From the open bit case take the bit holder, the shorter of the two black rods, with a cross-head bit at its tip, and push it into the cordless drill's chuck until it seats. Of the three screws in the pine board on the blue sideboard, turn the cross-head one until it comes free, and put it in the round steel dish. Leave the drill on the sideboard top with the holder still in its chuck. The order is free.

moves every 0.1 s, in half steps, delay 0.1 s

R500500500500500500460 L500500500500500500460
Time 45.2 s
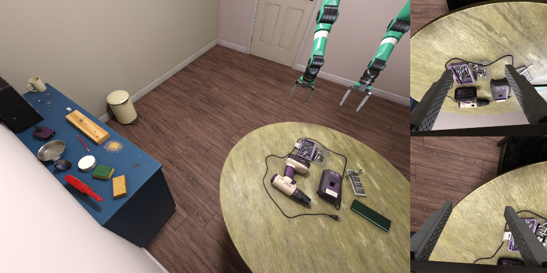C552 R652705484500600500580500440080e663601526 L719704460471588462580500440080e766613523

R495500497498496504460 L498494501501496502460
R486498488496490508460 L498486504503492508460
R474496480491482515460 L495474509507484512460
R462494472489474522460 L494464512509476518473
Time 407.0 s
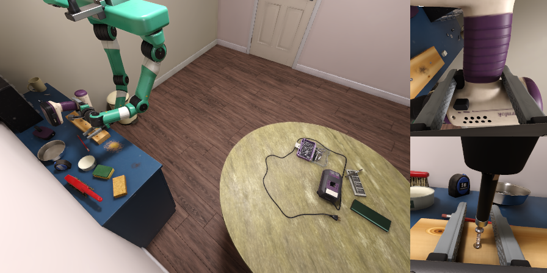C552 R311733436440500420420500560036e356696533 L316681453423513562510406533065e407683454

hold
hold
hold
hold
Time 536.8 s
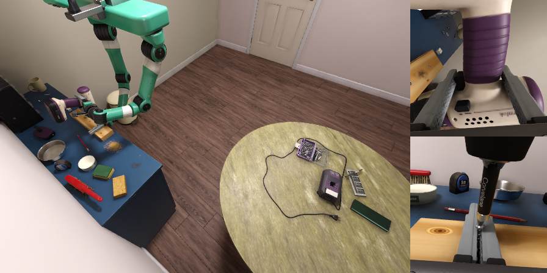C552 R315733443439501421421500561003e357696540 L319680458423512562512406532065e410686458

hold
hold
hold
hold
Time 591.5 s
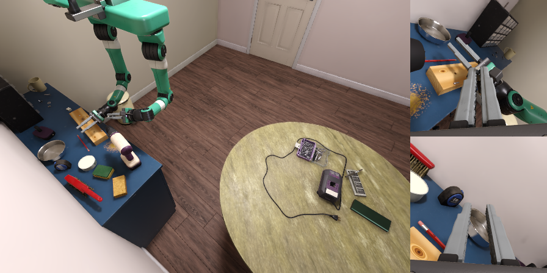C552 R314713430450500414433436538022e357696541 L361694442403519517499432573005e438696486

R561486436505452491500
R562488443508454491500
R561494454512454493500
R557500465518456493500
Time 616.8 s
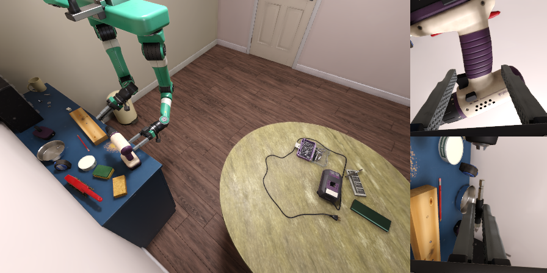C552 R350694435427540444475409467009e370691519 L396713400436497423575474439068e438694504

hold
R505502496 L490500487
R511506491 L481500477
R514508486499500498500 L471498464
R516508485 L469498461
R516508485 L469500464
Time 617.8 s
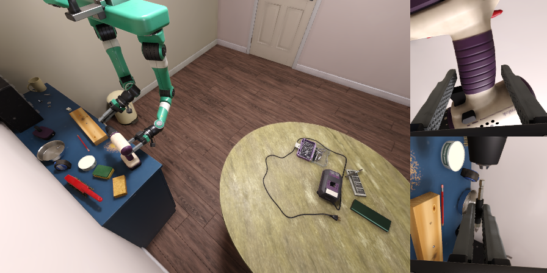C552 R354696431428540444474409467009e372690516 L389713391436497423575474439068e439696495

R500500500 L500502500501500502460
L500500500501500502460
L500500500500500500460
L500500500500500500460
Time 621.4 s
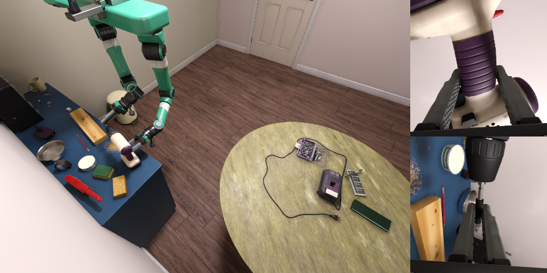C552 R358696429426540446474409468009e376687512 L389713391436497424574474438051e439696495

hold
hold
hold
R502500499
R505500496
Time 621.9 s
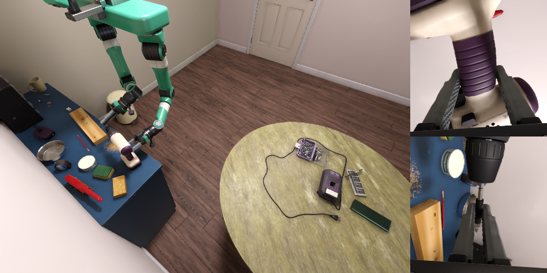C552 R357696428428540443474409468009e375688513 L389713391436497423575474439051e439696495

R507500492
R510500490
R510500490
R510500490
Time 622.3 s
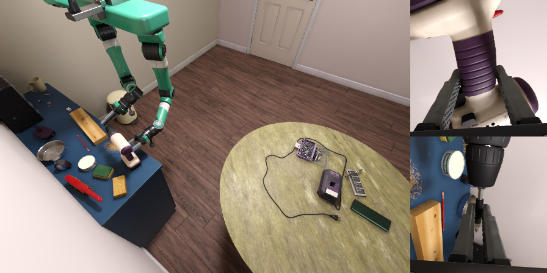C552 R358696427428540444474409468009e375687512 L389713391436497423575475439051e439696495

R510500490
R510500490
R510500490
R510500490
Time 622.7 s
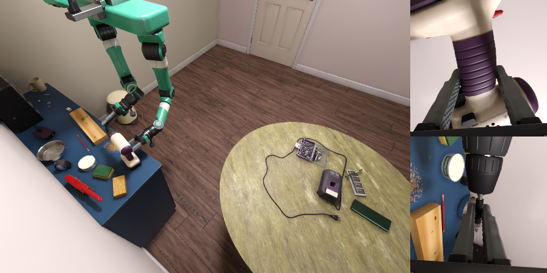C552 R360696425428540444474409468009e377686511 L389713391436497423575475439051e439696495

R510500490
R510500490
R511500488
R511500488
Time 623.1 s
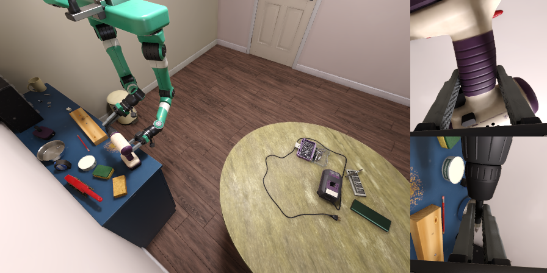C552 R361696424428540444474409468009e378685509 L389713391436497423575475439051e439696495

R511500488
R500500500 L500500500
hold
R498500504
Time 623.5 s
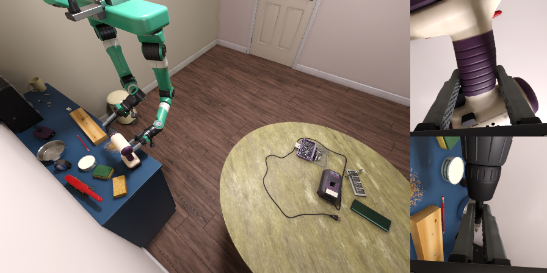C552 R362696423427540444474409468009e378684508 L389713390436497423575475439051e439696495

hold
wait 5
R497500502
hold
hold
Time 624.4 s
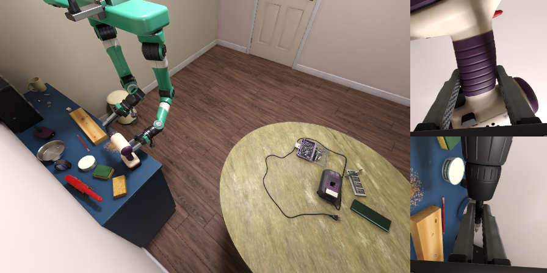C552 R362696424428540444474409468009e378685509 L389713391436497423575475439051e439696495

hold
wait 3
R498500504
hold
hold
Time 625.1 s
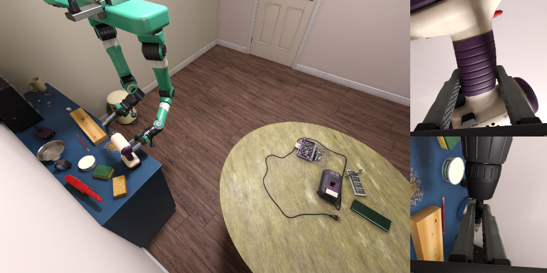C552 R361696424428540444474409468009e378685509 L389713391436497423575474439051e439696495

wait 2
R497498502
R495498507
R493498508
R493498508
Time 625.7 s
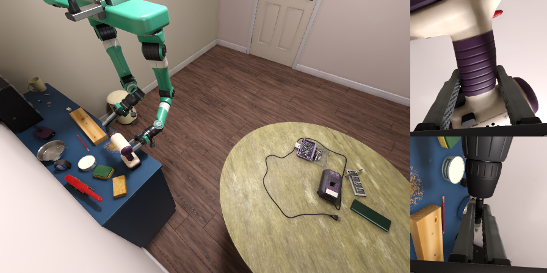C552 R361696424428540444474409468009e377685510 L389713391436497423575475439051e439696495

hold
hold
R498500501
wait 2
R495498507
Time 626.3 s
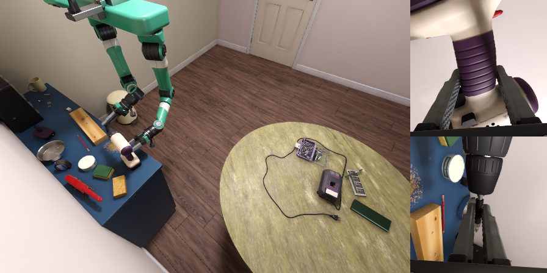C552 R360696425428540444474409468009e377686510 L389713391436497423575475439051e439696495

R492498509
R487498513
R487498513
R487498513
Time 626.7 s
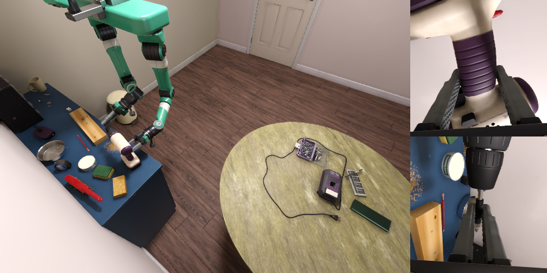C552 R359696427428540444474409468009e376687511 L389713391436497423575475439051e439696495

R489500512
R492500509
hold
hold
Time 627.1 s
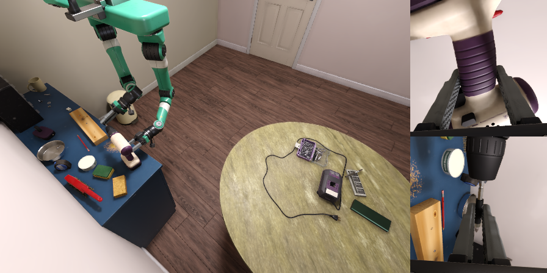C552 R357696428428540443474409468009e375688513 L389713391436497423575475439051e439696495

hold
R503500498
R505500493
R508500491
R510500490
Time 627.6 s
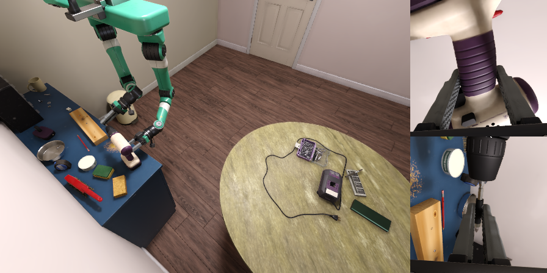C552 R357696428428540444474409468009e375688513 L389713391436497423575475439051e439696495

R510500490
R510502490
R510500490
R510500490
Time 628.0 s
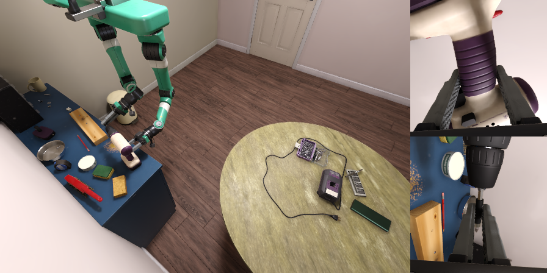C552 R359696426428540444474409468009e376687512 L389713391436497423575475439051e439696495

R508500491
R508500491
hold
R505500496
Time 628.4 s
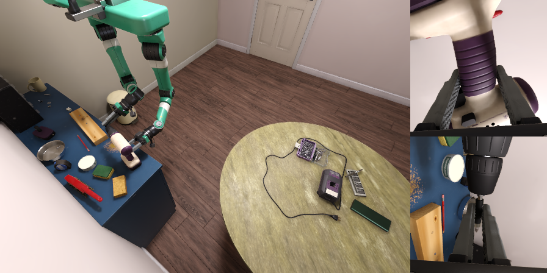C552 R360696425428540444474409468009e377686510 L389713391436497423575475439051e439696495

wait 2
R503500498
R505500496
R506500495
R506500495
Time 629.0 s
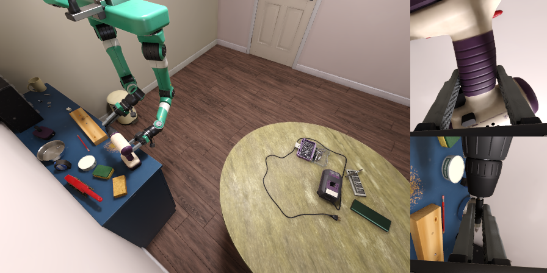C552 R361696424428540444474409468009e377685510 L389713391436497423575475439051e439696495

R506500495
R506500495
hold
R503500498
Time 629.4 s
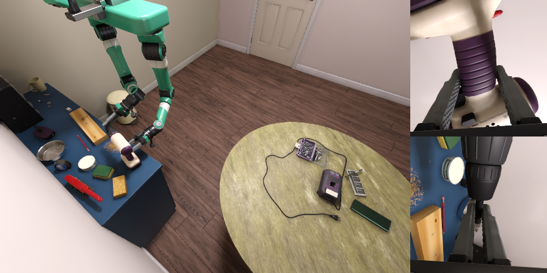C552 R362696424428540444474409468009e378685509 L389713391436497423575475439051e439696495

hold
hold
R500500500500500500500
hold
hold
hold
R500500500500500500524
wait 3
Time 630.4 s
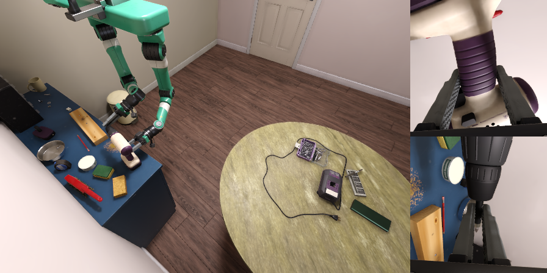C552 R362696424427540444474409468010e378685509 L389713391436497423575475439051e439696495

R500500500
hold
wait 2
L500500500500500500519
hold
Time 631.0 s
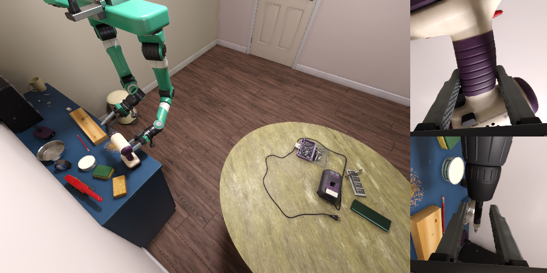C552 R362696424427540444474409468033e378685509 L389713391436497423575475439051e439696495

hold
hold
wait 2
R505496503
R520490515500498500500
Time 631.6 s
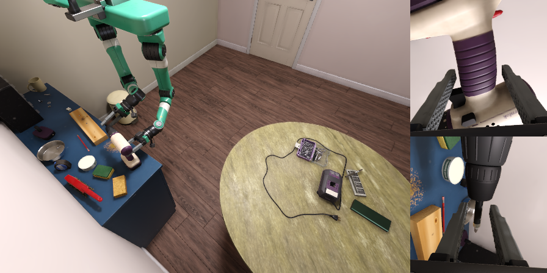C552 R362696424427540444474409468033e378685509 L389713391436497423575475439070e439696495

R534480529
R543474545
R545468556 L506500508
R543466563 L519500523
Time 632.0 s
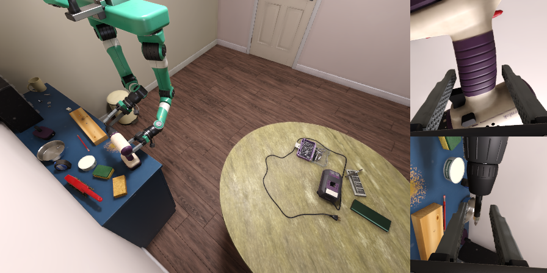C552 R366694428428540443475409468033e380685511 L389713391436497423575475439070e439696495

R541466564 L535500544
R535470557 L550500560
R528478544 L558498569
L563498573
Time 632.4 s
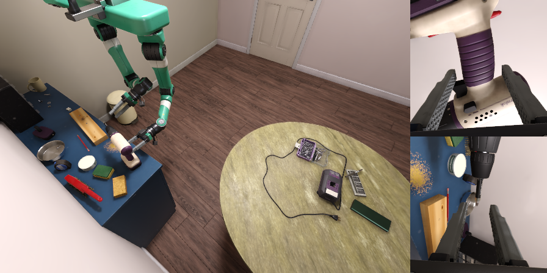C552 R373688438428540443475409468033e382686515 L393713396436497423575475439070e439695501

L559498571
R500498503 L553498563
L539498548
L524498530
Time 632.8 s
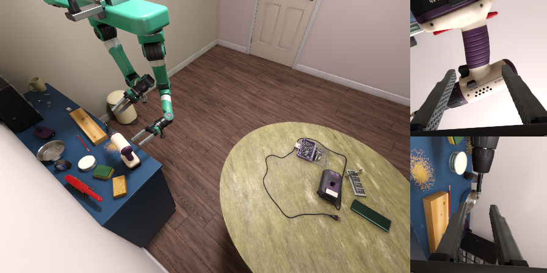C552 R375687441428540443475409468033e383686516 L403713408436497423575475439070e432692510

hold
hold
hold
hold
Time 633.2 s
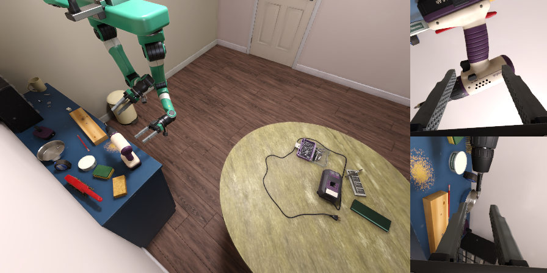C552 R375686441428540443475409468033e383686516 L406713412436497423575475439070e427691511

hold
hold
hold
hold
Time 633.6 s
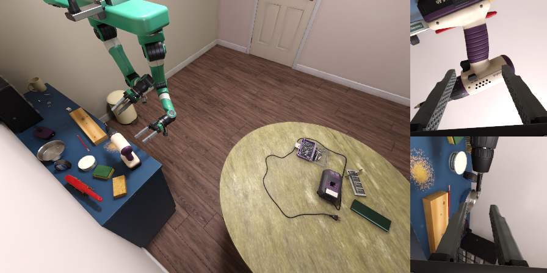C552 R375686441428540443475409468033e383686516 L406713412436497423575475439070e427691511

hold
hold
hold
hold
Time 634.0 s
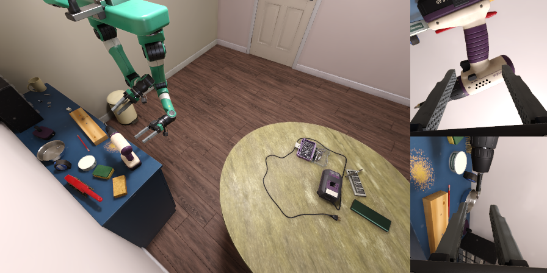C552 R375686441428540443475409468033e383686516 L406713412436497423575475439070e427691511

done
